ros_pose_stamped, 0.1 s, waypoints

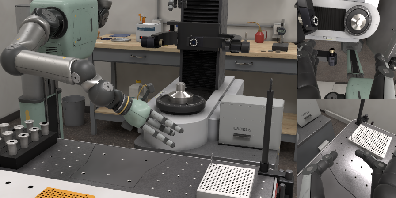R 672 -516 149, 69 48 -55, 60 -79 7, 39, tips 0 -30 145, 23 103 129, 0 27 146, -23 103 129. L 500 170 466, 0 0 -100, 0 -100 0, 126, tips 0 76 145, 23 -74 147, 0 -74 147, -23 -74 147. Camera 1020 -1668 597, -32 91 -28, 94 33 0
right_pose: {position: {x: 0.6725, y: -0.5160, z: 0.1486}, orientation: {x: -0.830, y: -0.296, z: -0.457, w: 0.124}}
right_gripper: {position: 0.0392}
right_thumb: {thumb_x: 0.0000, thumb_y: -0.0296, thumb_z: 0.1449}
right_index: {index_x: 0.0230, index_y: 0.1032, index_z: 0.1287}
right_middle: {middle_x: 0.0000, middle_y: 0.0273, middle_z: 0.1464}
right_ring: {ring_x: -0.0230, ring_y: 0.1032, ring_z: 0.1287}
left_pose: {position: {x: 0.5001, y: 0.1700, z: 0.4662}, orientation: {x: -1.000, y: 0.000, z: 0.001, w: 0.001}}
left_gripper: {position: 0.1261}
left_thumb: {thumb_x: 0.0000, thumb_y: 0.0757, thumb_z: 0.1449}
left_index: {index_x: 0.0230, index_y: -0.0741, index_z: 0.1465}
left_middle: {middle_x: 0.0000, middle_y: -0.0741, middle_z: 0.1465}
left_ring: {ring_x: -0.0230, ring_y: -0.0741, ring_z: 0.1465}

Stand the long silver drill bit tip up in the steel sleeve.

right_pose: {position: {x: 0.7212, y: -0.4899, z: 0.1236}, orientation: {x: -0.855, y: -0.245, z: -0.438, w: 0.133}}
right_gripper: {position: 0.0400}
right_thumb: {thumb_x: 0.0000, thumb_y: -0.0301, thumb_z: 0.1451}
right_index: {index_x: 0.0230, index_y: 0.1023, index_z: 0.1289}
right_middle: {middle_x: 0.0000, middle_y: 0.0284, middle_z: 0.1464}
right_ring: {ring_x: -0.0230, ring_y: 0.1023, ring_z: 0.1289}
left_pose: {position: {x: 0.5002, y: 0.1694, z: 0.4662}, orientation: {x: -1.000, y: 0.000, z: 0.001, w: 0.001}}
